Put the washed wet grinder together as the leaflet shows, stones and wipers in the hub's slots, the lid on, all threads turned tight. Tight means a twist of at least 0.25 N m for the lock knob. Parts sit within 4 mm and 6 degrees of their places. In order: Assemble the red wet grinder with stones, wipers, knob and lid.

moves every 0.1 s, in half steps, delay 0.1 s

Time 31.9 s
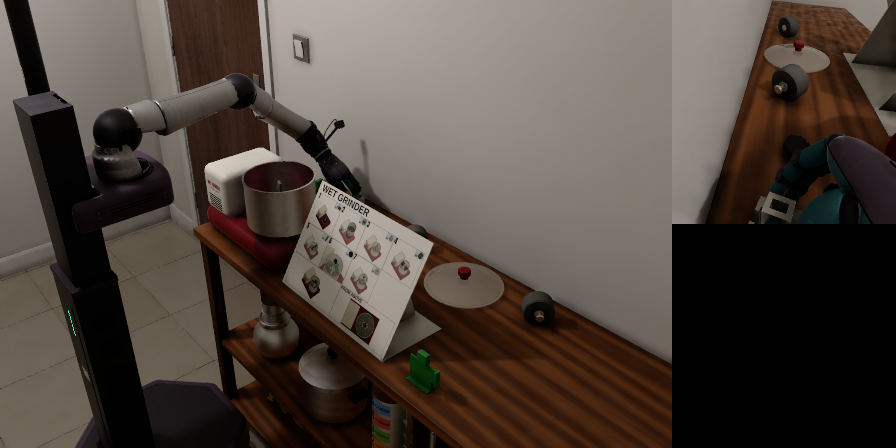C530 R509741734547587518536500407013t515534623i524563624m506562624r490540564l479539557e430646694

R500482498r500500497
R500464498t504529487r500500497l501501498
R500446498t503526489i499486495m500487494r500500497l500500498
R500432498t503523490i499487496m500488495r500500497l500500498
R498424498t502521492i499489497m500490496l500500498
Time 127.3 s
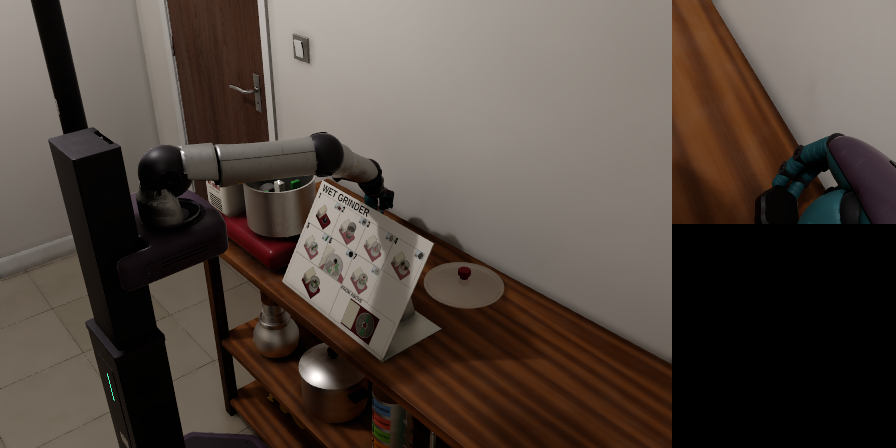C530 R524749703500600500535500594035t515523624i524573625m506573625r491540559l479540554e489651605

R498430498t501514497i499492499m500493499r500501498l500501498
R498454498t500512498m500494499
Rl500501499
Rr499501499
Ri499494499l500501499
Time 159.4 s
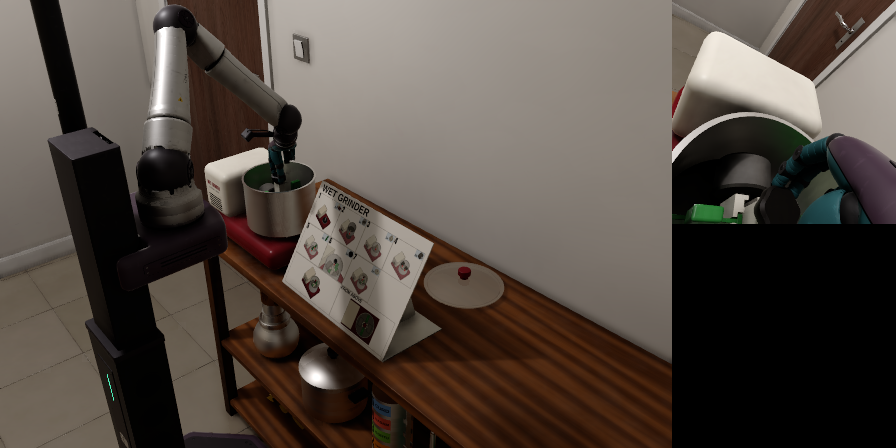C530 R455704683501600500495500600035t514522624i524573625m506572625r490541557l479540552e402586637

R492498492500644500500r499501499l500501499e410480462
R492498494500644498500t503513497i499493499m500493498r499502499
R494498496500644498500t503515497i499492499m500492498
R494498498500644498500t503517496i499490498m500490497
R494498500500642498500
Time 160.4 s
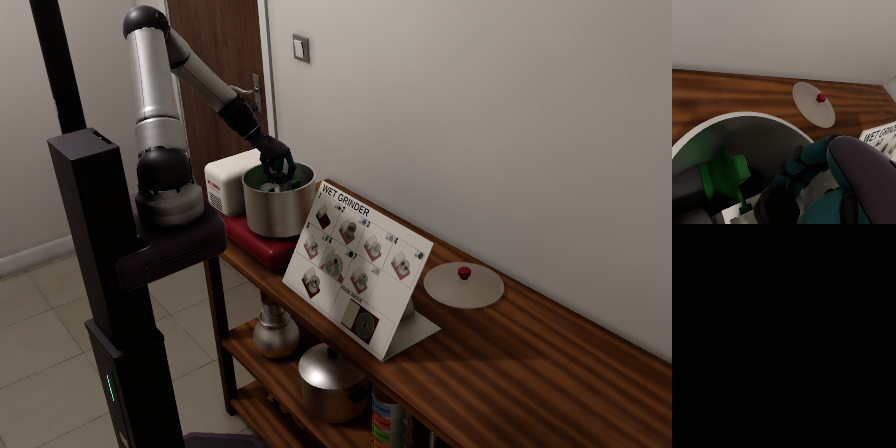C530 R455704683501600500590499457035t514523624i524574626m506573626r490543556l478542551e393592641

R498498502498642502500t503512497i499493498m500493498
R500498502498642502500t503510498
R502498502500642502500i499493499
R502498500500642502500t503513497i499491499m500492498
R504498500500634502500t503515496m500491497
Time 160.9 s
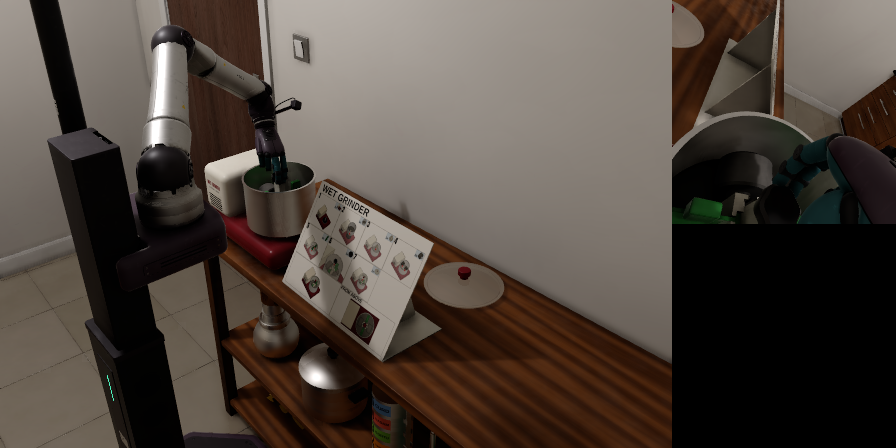C530 R455704684500600500510500400035t515523624i524574625m506573626r490543556l478542551e407606652

R504498500500596502500i499490498
R502498500500552502500t502514497i499491498
hold
Rt502515497i498490498
hold
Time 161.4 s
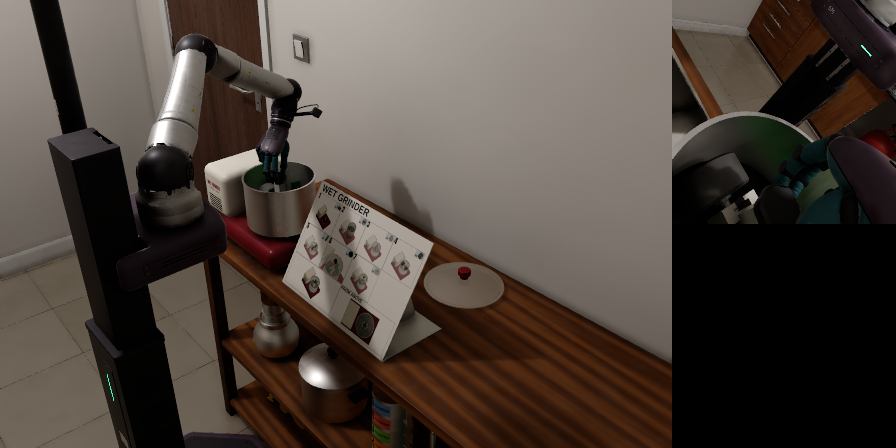C530 R455704684499600499458499409035t515523624i524574625m507573625r490543556l478542551e414609653

hold
Rt501508499i500495500m500495499
R500498498502496500500t500500499i501500500m500499500
R500498498500488500500t500498500i500502500m500502500
R500498498500472500500t500496500i500504500m500504500
R498498498500436500500t500492500i500505499m500506499r500499502l500499501
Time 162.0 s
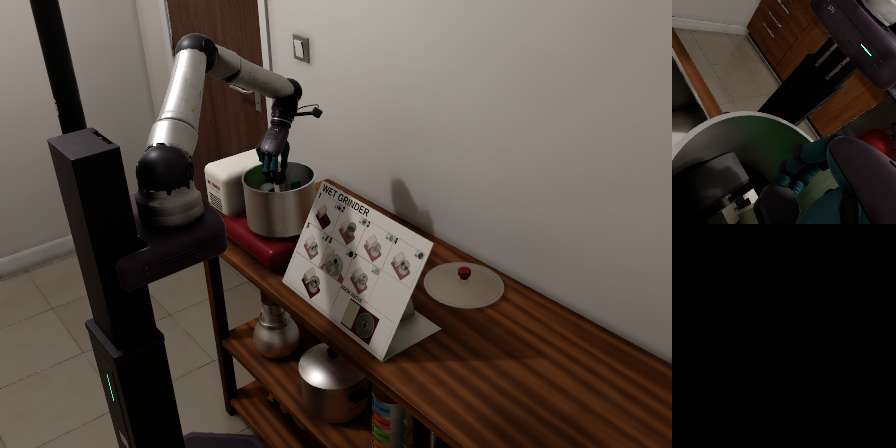C530 R455704684499600500461499408039t515522624i524577626m506575626r490543556l478542551e414609653

R496498498500400500500t500493500i500504499m500505499r501497503l501497503
R494498496500374500500i500501500m500502500r500498506l501498505
R494496496500362500500i500499500r500499504
R494496494500358500500m500499500l500500502
R494496494500358498500r500500502l500500502
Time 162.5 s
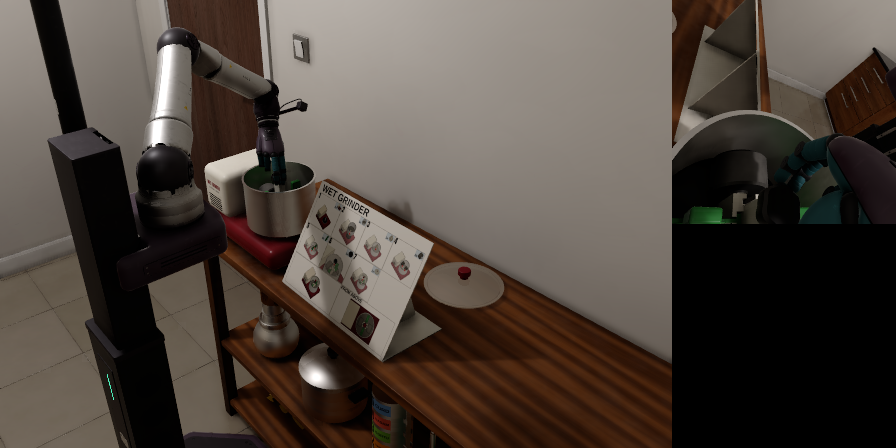C530 R455704684499600500536500407051t515514624i524580625m506580625r490540562l479539556e400600649

R496498494500358498500
R496498494500358498500r500500502
R496498494500358498500r500500502l501500502
R496496492500358498500r500500502
R496498492500358500500r500500502l500500502
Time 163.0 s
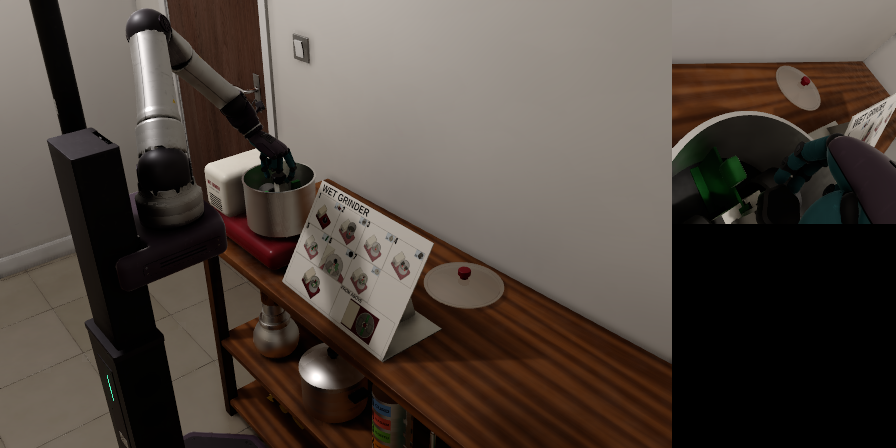C530 R455704683500600499598499481050t515514624i524580625m506580625r490540564l479539558e391587635

R496498492500358500500l500500501
R496500492500358500500
R496500490500358500500e496506510
R498500490500358502500e520518528
R500498490500358502500e550522536
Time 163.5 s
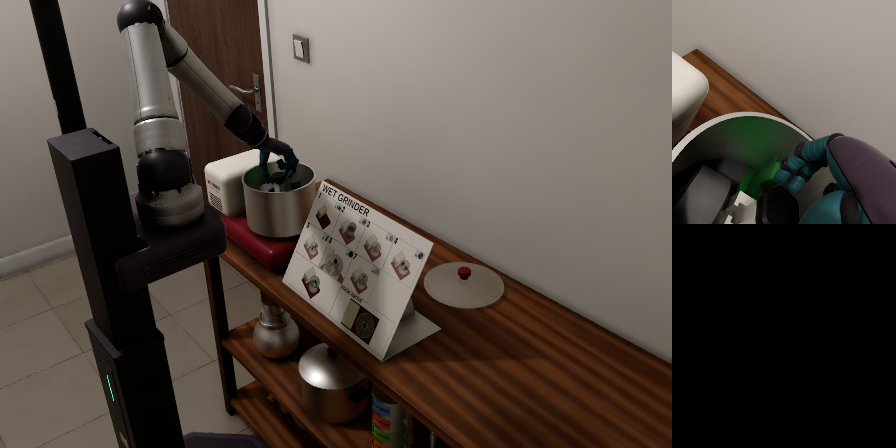C530 R455704683502600499567499574050t515514624i524580625m506580625r490540566l479539560e391584633

R502498492500358502500e578524540
R504498492502358502500e592530542
R506498492502358502500e596538542
R506498492500366504500e588544540
R504498492500404504500e562534530
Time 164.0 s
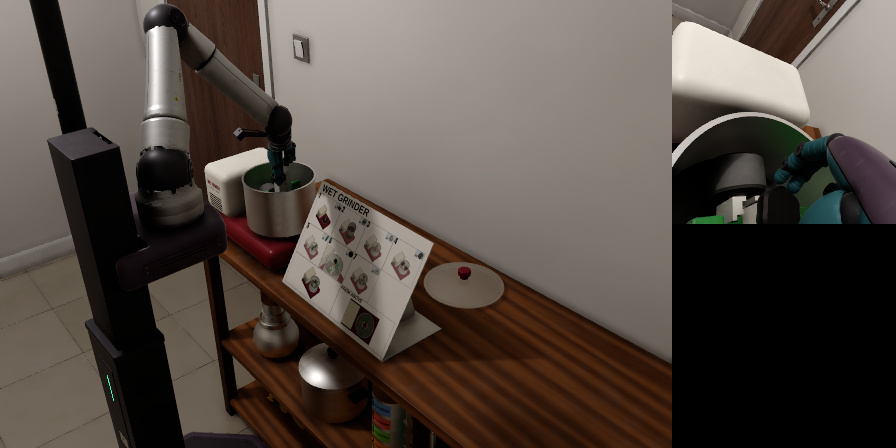C530 R455704683502600501471500596050t515514624i524580625m506580625r490540566l479539560e408591641

hold
R500498494500480502500
hold
hold
hold
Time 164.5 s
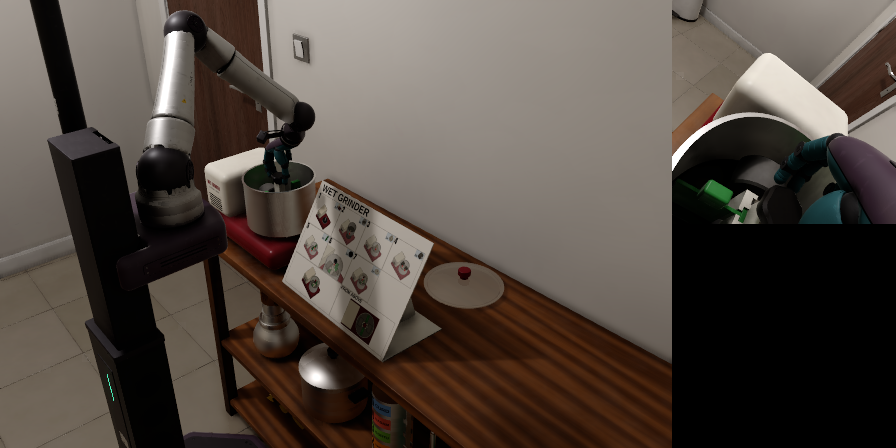C530 R455704682501600501442500581050t515514624i524580625m506580625r490540566l479539560e412593643

Rt500505500i500495500m500495500
hold
Rt500505500i500495500m500495500
Rt500504500i499500500m500501500
Rt500503500m500501500
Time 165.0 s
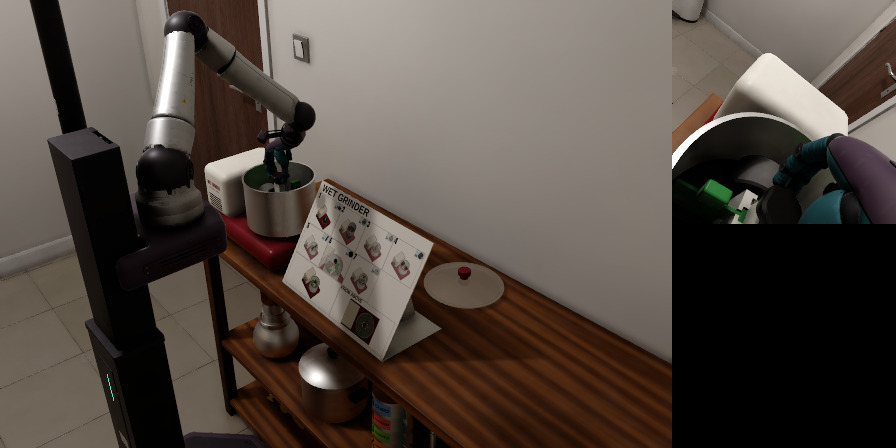C530 R455704682500600501442500581041t515519624i524575625m506576625r490540566l479539560e412593643

Rt500503500
Rt500503500
Rt500503500
Rt500499500i500501500
Rt501513497i500493499m500493498r500500499l500500499
Rt502527492i499486498m499486496r500500497l501500497
Rt504537486i498481496m499481494
R500498496500522500500r500500497l501501497
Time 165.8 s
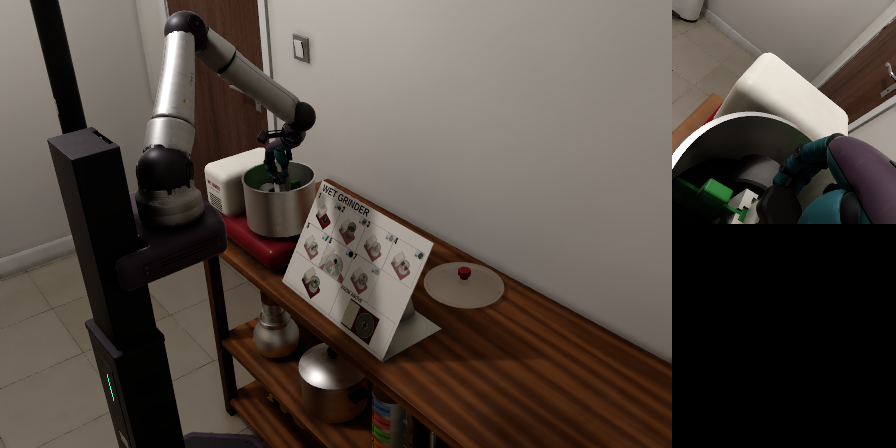C530 R455704682500600501442500581035t515525624i524575625m506575625r490540564l479539558e412593643

R498498498500560500500t504536485i498480495m500481494r500500497
R496498498500594498500r500500497l500500498
R496498496500614498500r500500497l500500498
R496498496500620498500l500500498e416468464
R496498496502624500500t503537485r500501497l500501498
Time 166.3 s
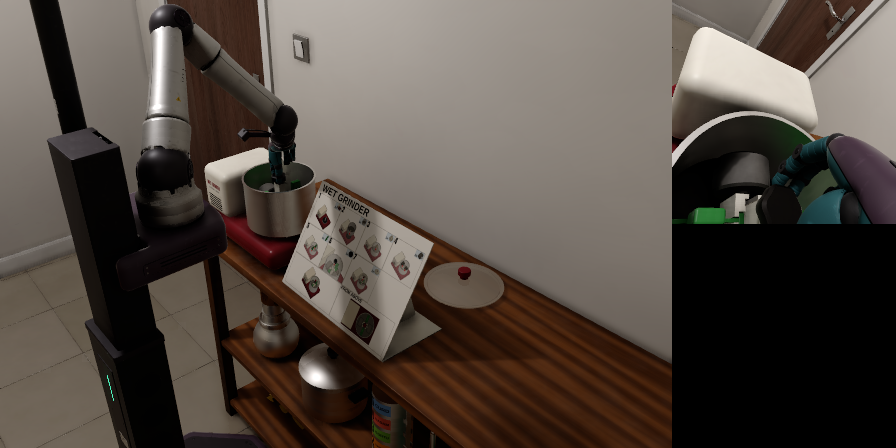C530 R455704682501600500499500600034t516525624i525574625m506574625r490540559l479540554e402587638

R496498496502602500500
R496498494500566500500
R498500494500530498500r500501499l500501499
hold
hold
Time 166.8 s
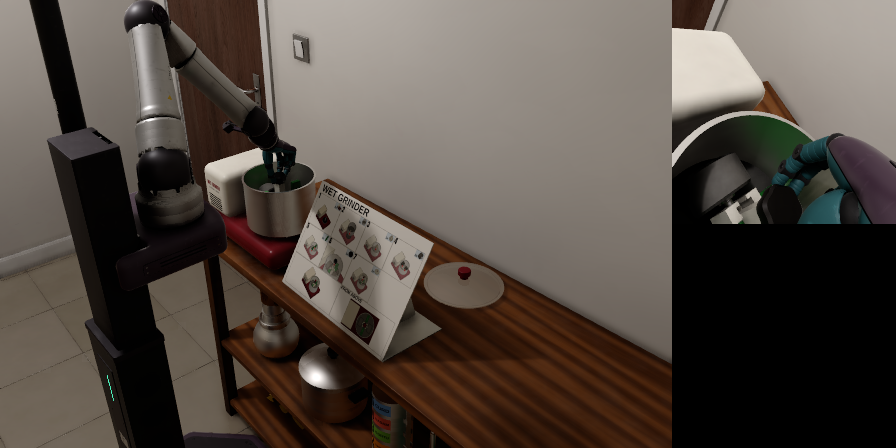C530 R454704682501600500544499590034t515526624i525574625m506575625r490542557l478541552e393585634

Rr499501499l500501499
R500498494500504500500
R500498496500530500500
R498500496500560500500
R498500498500584500500
R498500498500594500500t505536485r500501500
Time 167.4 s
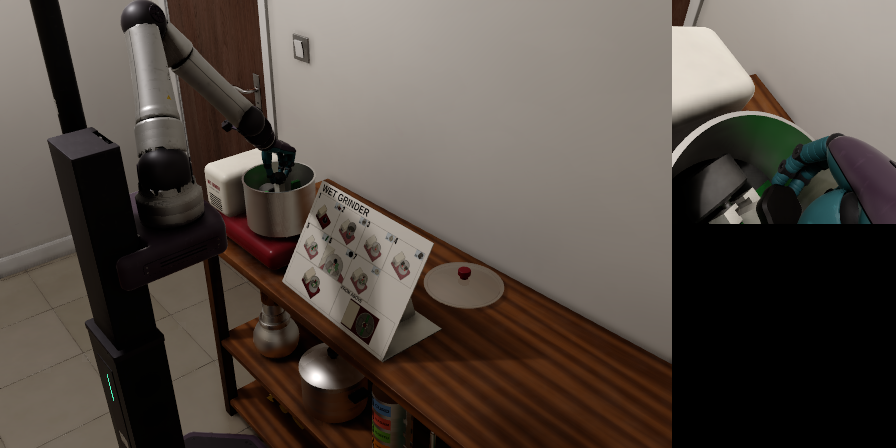C530 R454704682501600500561499579034t515526624i525574625m506575625r490542556l478542551e390584632

R498498498500596500500e508490490
R498498498500590500500
R496498496498564498500
R496498496498536498500
Rt504533487i497482496m500482494
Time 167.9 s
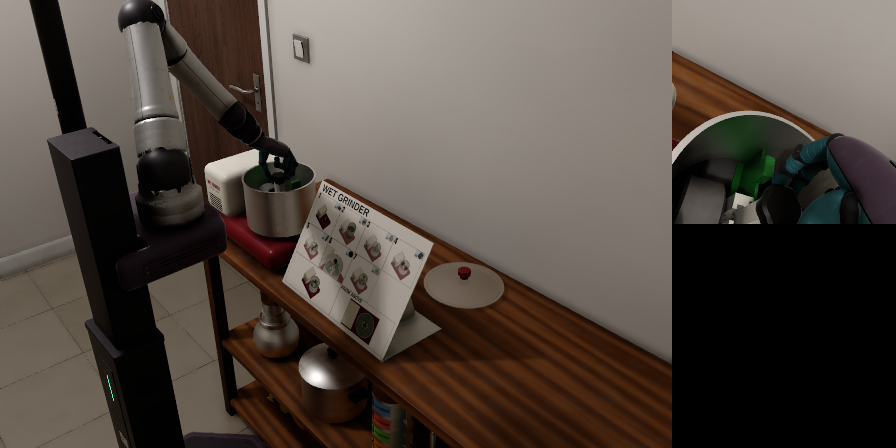C530 R454704683501600500595499530034t516526624i525574625m506575625r490543556l478542551e391583631

Rt504534486i496481495
Rt504536485i496479495m500481494
R498500496500498500500
hold
hold
hold
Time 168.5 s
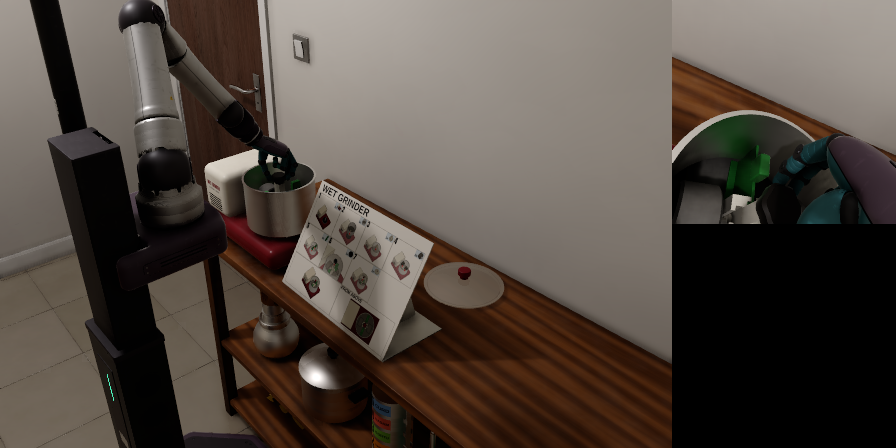C530 R454704683501600499596499527034t517526624i524575625m506575625r490543556l478542551e391583632

R498498496500530500500
R500498498500560500500
R498500498500584500500
R498500498500592500500
R498500498500596502500t501529490i498483496m500484495r500500499e516538542
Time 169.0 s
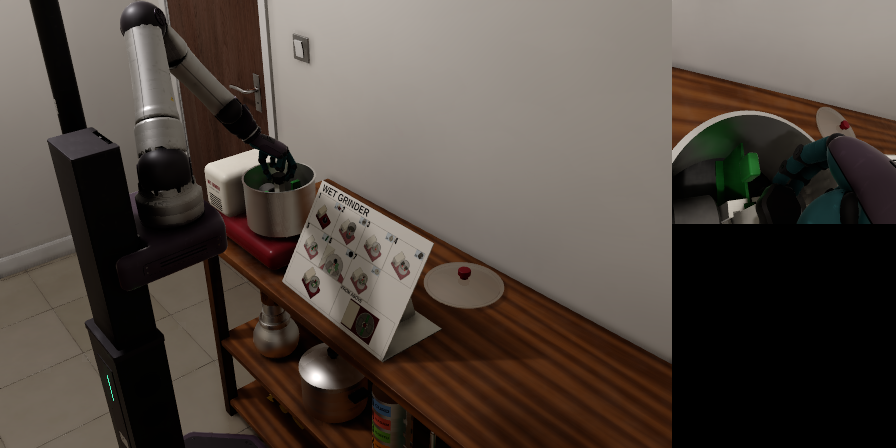C530 R454704683501600499600499494034t517526624i524575625m506575625r490543556l478542551e391585634

R498500498500590502500t500525492i498485497m500486496
R498500498498564502500t501527490i498484496m500485495
R496500496498534500500t503531488i497482495m499483494
Rt505534487i497480495m499481494
R496498494500504500500t506535485i497479494m499480493
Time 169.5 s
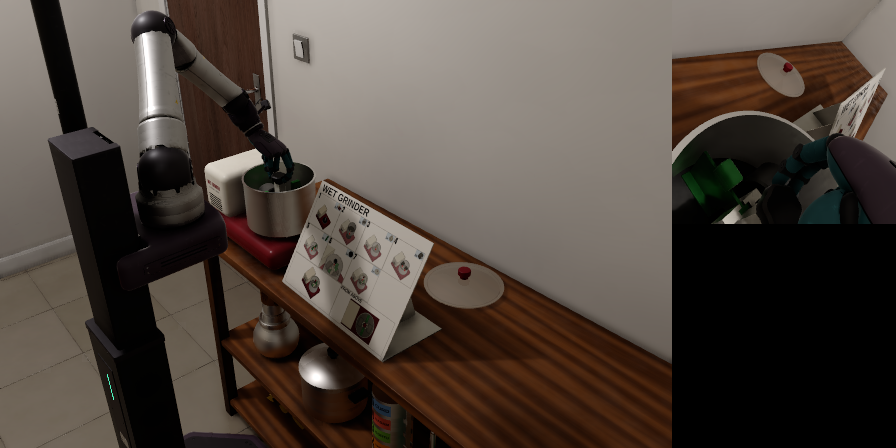C530 R454704684501600499585499447034t514526624i525575625m507576625r490543555l478542551e394592642

hold
hold
R498498496500532502500
R498498496500562500500
R500500498500586500500
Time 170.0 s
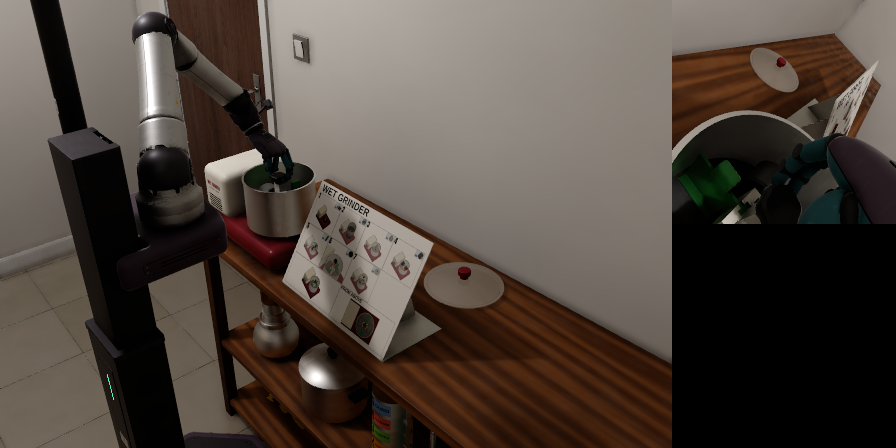C530 R454704684500600499576499435034t514526624i525575625m507576625r490543555l478542551e395594644

R500498498500594500500
R500498496500596502500
R498498496500592502500t510536485
R498498496500566502500t513536485i495480495
R496498496
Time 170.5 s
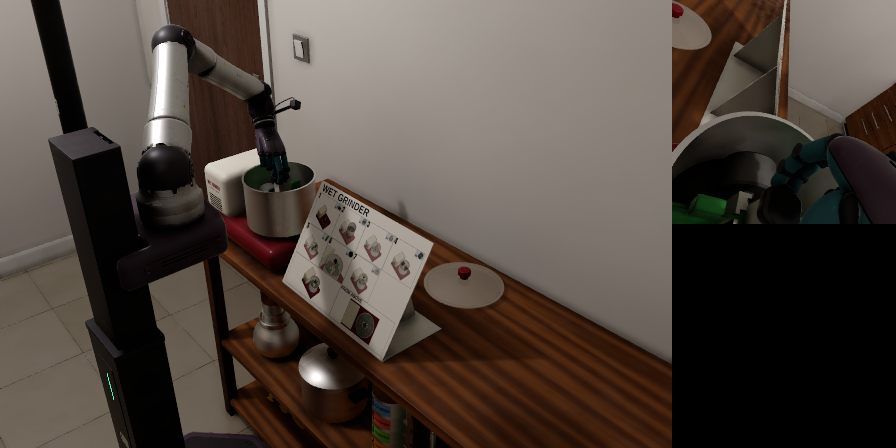C530 R455704684500600499524499403033t508526623i526573625m508576625r490543555l478542551e403603651

Rt516536485m497479493
hold
Rt518537485
hold
Rt509520495i497490498m499489497
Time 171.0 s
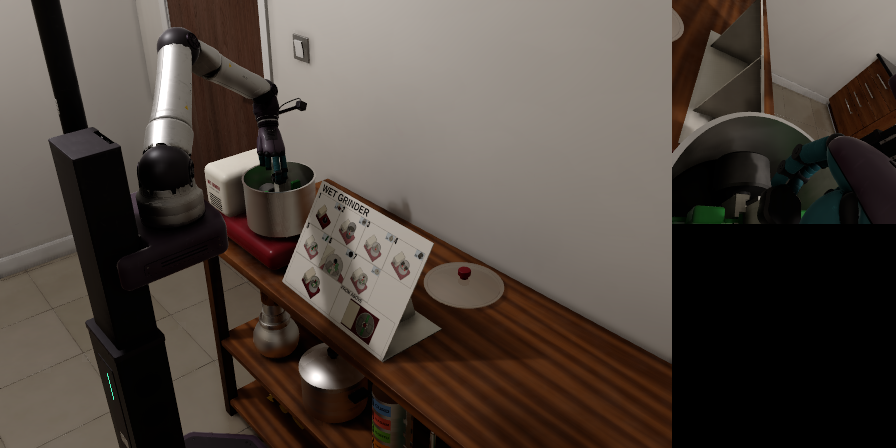C530 R455704684500600499519499402033t512526624i525573625m507576625r490543555l478542551e404604651

Rt497500500i500499500m501500500
R494498496500504500500t497498500i500502500m500502500
Rt497497499i500504500m500504500
Rt500489499i499507500m499508500r500499502l500499501
Rt503489500i498507500m499505500r500498506l501497503
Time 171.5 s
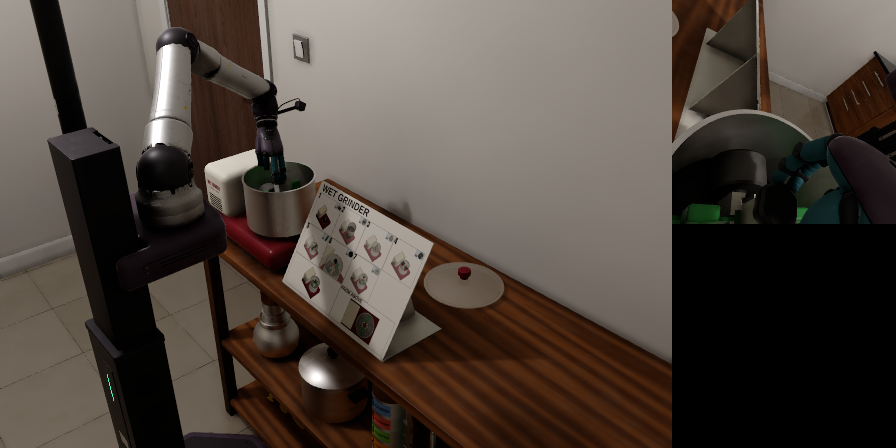C530 R454704684499600499518499402045t509520623i526579625m508581626r490543556l478542551e404604651

Rt504494501m499499500r500499504l501498506
Rt504499501i499498500m499496500r500497504l501498505
R504482494504500498500r500498504l500500502
R508452490510498494500i500496500l500500502
R516428484520496486500
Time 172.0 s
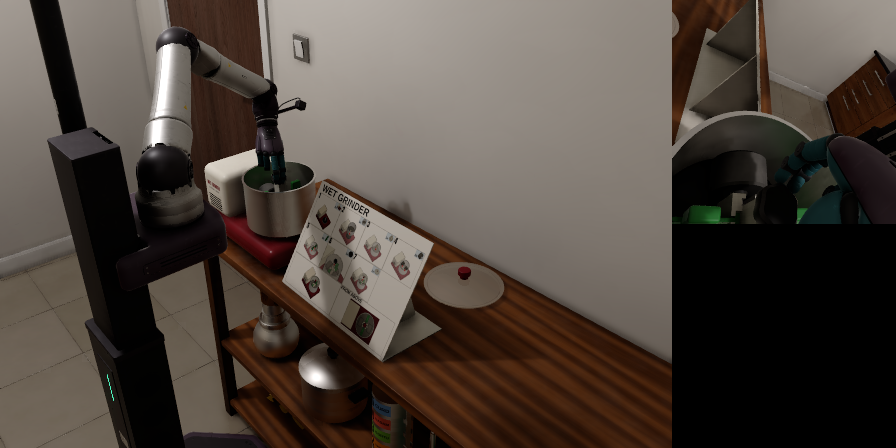C530 R455702684501600501518501402051t514514624i524580625m506580626r490539563l478539557e404602650

R526420474532492478500r500500502
R532424468540492472500r500501502l500500502
R536426464544490468500
R538426464546490466500l501500501
R542428462550490464500
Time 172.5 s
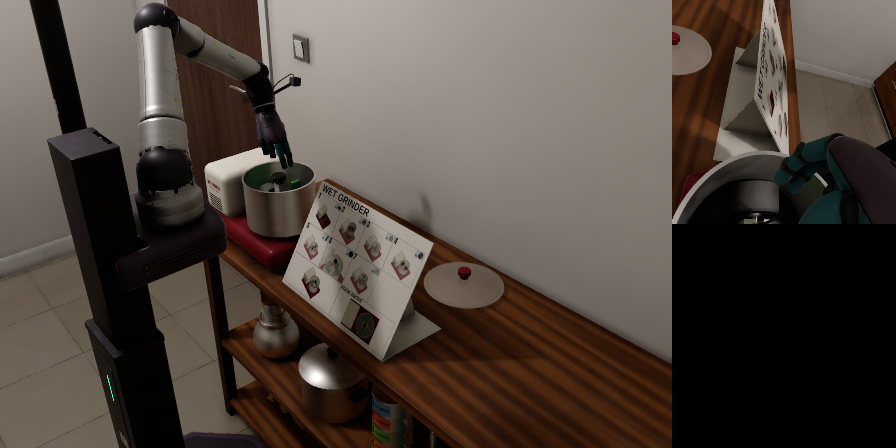C530 R462686679519594528526523406050t514514624i524579625m506580626r490540566l478539559e396583633

R534444466542492472500
R520466478528494482500
hold
hold
hold
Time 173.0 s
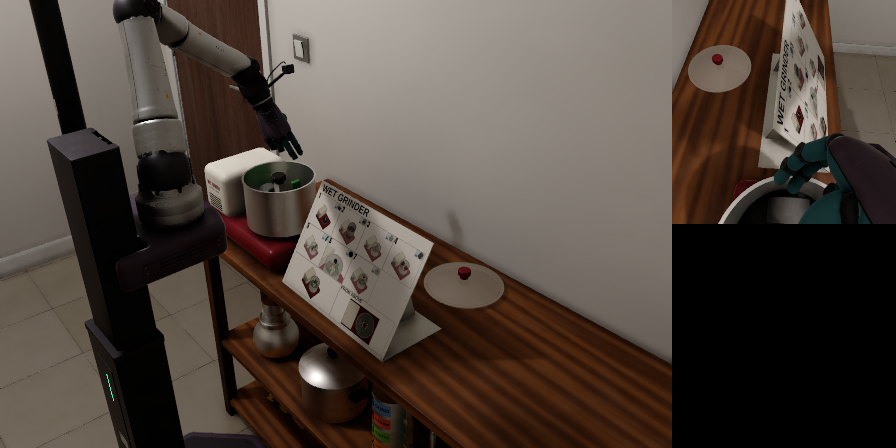C530 R467678676529584547534537413050t514514624i524579625m506580626r490540566l479539559e393576621

hold
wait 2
R538504474496500496500t501499500i500501500m500501500
R576510452492500492500e528506518
R606516432488502488500
R614520428486502486500
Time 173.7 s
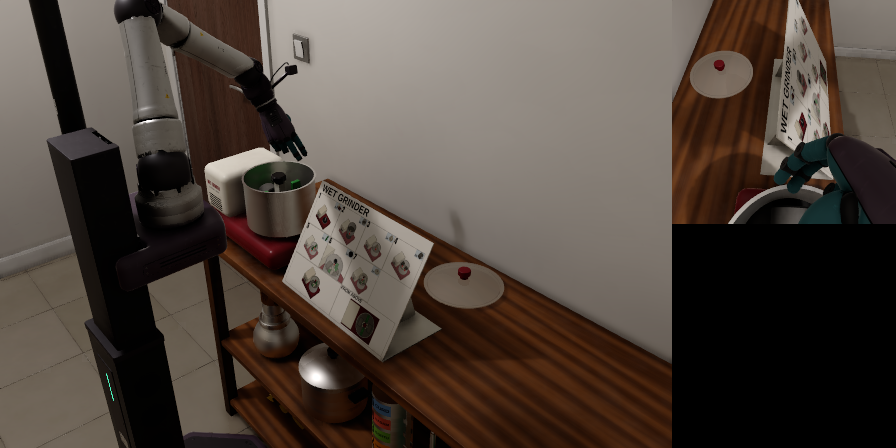C530 R475679672531584544534533412052t515513624i524580625m506581626r490540566l479539559e396577624

R614524428486500486500
R612524430486500486500
R612526428486500486500
R614528428486502486500
R614530428486500488500
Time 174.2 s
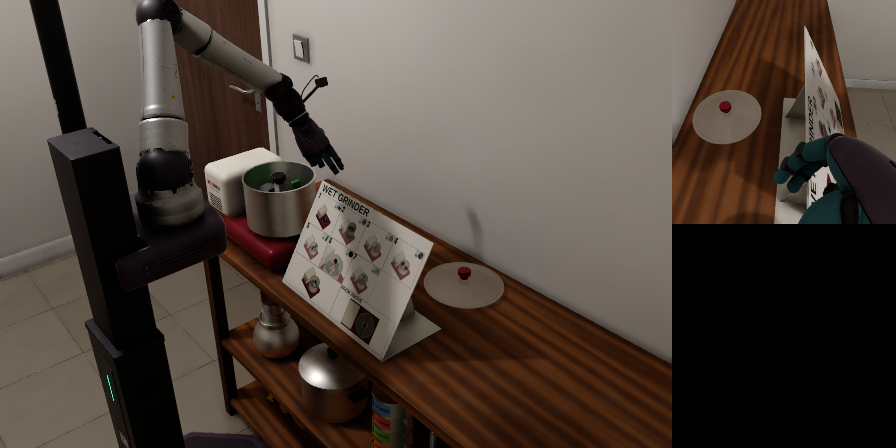C530 R499684657539585535537521409052t515513624i524580625m506581626r490540566l479539559e405583634

R612532428488500488500
R610536428488500490500
R610540430488500492500
R608544432488500494500e592552528
R608548432490498496500e598554520
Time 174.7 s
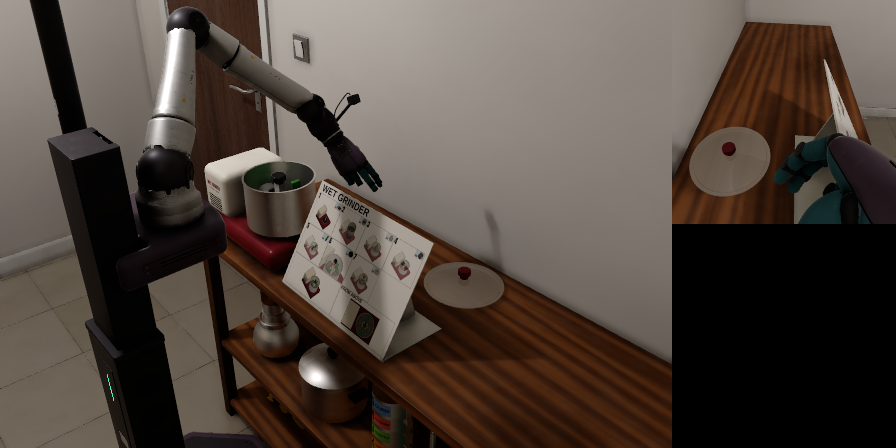C530 R523692643545585527538509408052t515513624i524580625m506581626r490540566l479539559e420594643

R604554434490498498500e602556512
R602558434492498500500e602562506
R600564436492498502500e604566500
R600568436494498502500e604568492
R596574438494496502500e604572486
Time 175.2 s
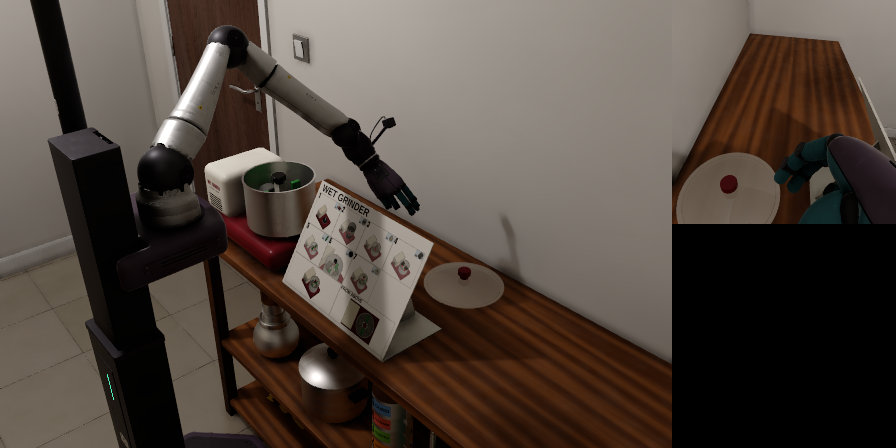C530 R545704630545586522539503408052t515513624i524580625m506581626r490540566l479539559e442606644

R594578438494496502500
R590584440496496502500
R586580444496498502500
R560558460498498502500
hold
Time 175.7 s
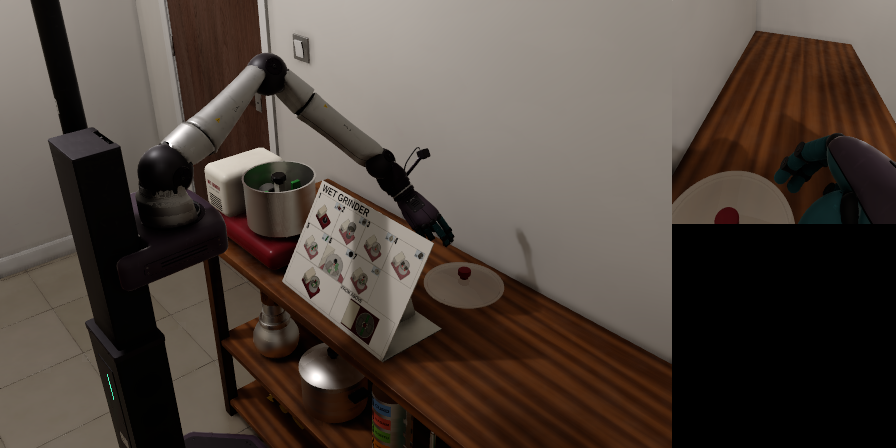C530 R565721618543588519541500409052t515513624i524580625m506581626r490540566l479539559e462622638

R508508492
hold
hold
hold
R512528506
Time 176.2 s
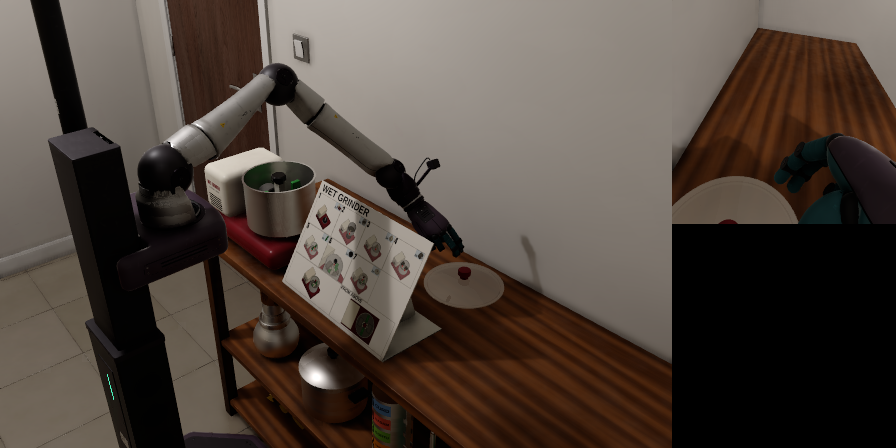C530 R567724616543588519542500409052t515513624i524580625m506581626r490540566l479539559e463623637

R526556514
R534578518
R536580520
R534578518
R534574516
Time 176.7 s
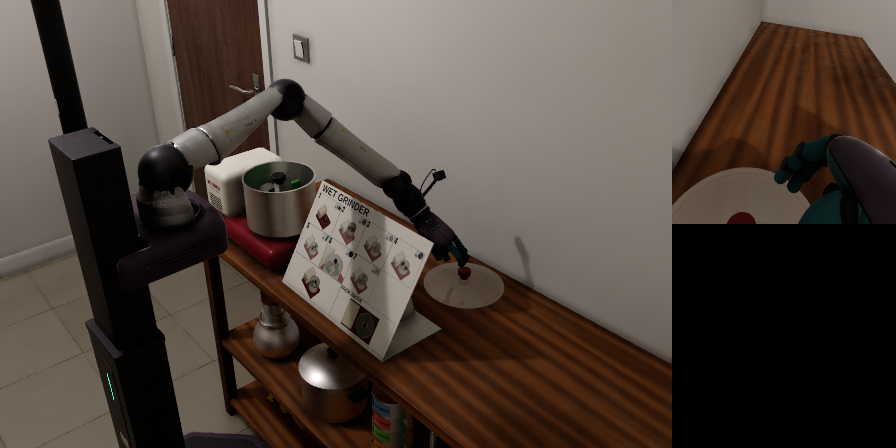C530 R573736619543588519542500409052t515513624i524580625m506581626r490540566l479539559e469638636

R532568514
R526556510
R516536508
hold
R502504500
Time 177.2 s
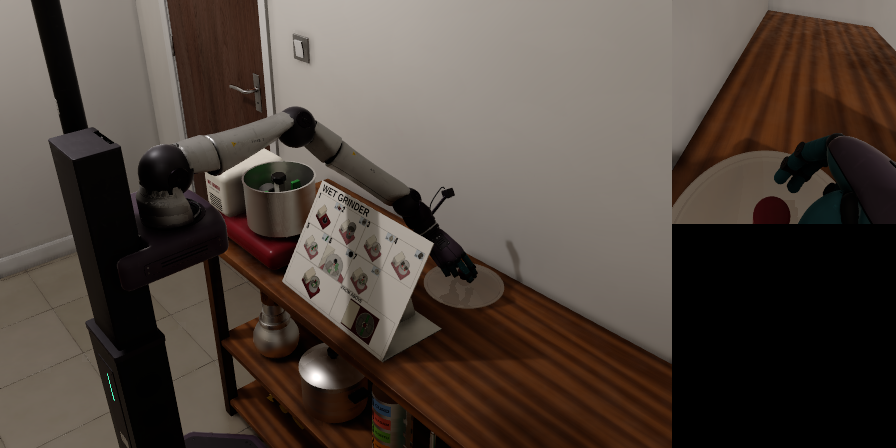C530 R579748622543588519541500409052t515513624i524580625m506581626r490540566l479539559e473650633

hold
hold
hold
Rt500512500i500488500m500488500
hold
Rt500511500i500489500m500489500
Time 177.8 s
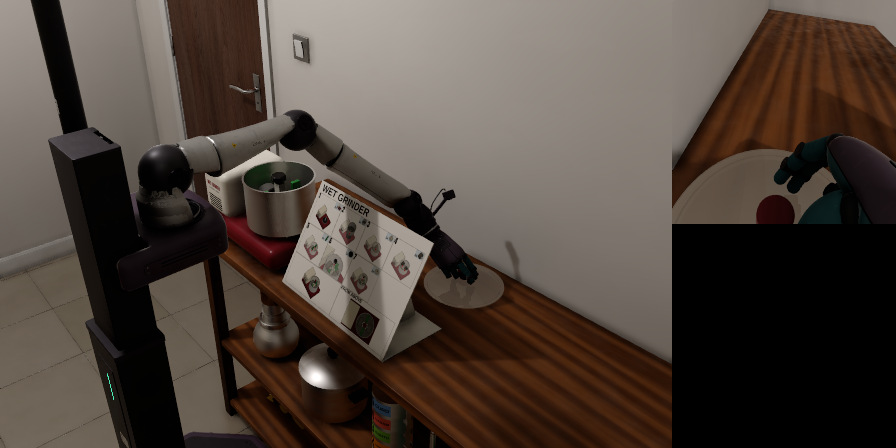C530 R579749622543588519542500409039t515519625i524573626m506574626r490540566l479539559e473651633

Rt500507498i499497499m500497498r500500499
Rt501518495i499493498m500493497r500500497l500500498
Rt502521493i498492497m499492496
R498488500t503523492i498489496m499489495r500500497l501500497
R498472500r500500497
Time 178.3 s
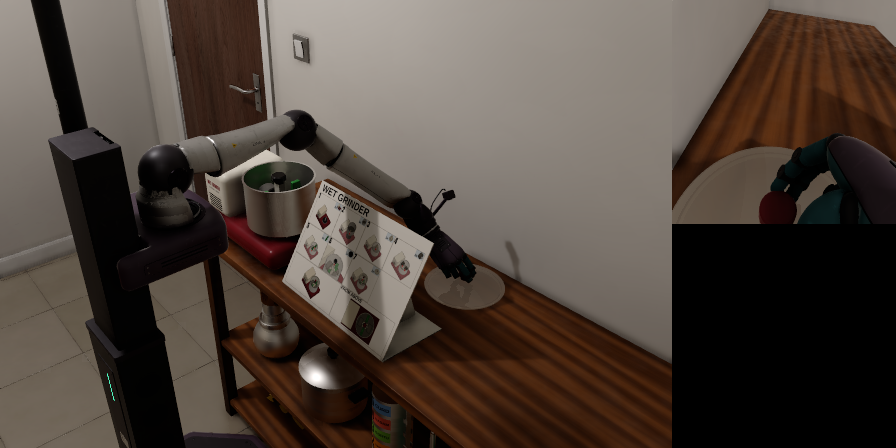C530 R579748622543588519542500409026t515527623i523568625m506568624r490540563l479539557e473650633

R498454500t503526491i499485496m500485495r500500497l501500498
R500440500t502526491i499484496m500486496r500500497l500500498e500450498
R500430498r500500497l500500498
R500420498t501524492i498487497m500488496l500500498
R498430498t501521493i498489497m500490496r500501498l500501498
